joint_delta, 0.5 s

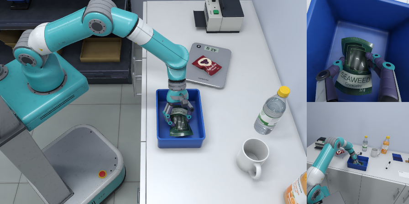R joints 53 52 77 -55 59 167, 280 -469 24, -31 -39 -87, -86 51 8, 43, tips 0 -34 122, 10 23 123, -10 25 123. Torso joints 571. Camera -166 -785 880, 42 41 -81, 70 -71 0

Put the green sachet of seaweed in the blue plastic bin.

R500497502500498508530t500487500i500522500m500520500
